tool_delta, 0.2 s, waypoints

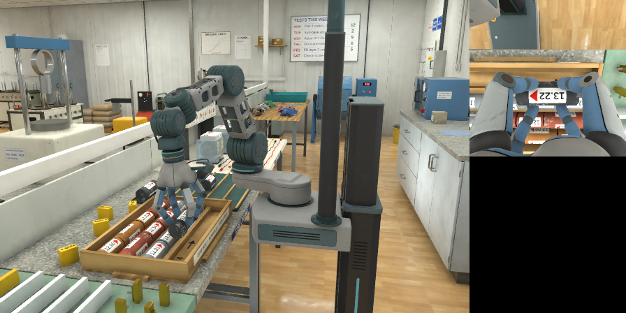R -148 415 1004, 11 99 -2, -85 8 -52, 54, tips 0 -36 156, 37 0 156, 0 37 156, -37 0 156. Base. Camera 537, 0 24 97, 100 1 0

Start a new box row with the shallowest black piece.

R533529507500501500485t500524490i463500481m500463481r536500482 B500500500
